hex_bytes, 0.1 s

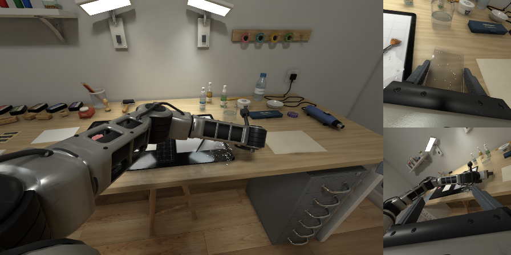R 275 169 149, -63 7 77, 73 40 56, 110. L 210 381 550, 13 55 82, 99 0 -16, 76. Camera 396, 0 52 85, 100 0 0

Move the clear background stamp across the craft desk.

8008008008008008000008358007DD800800800659
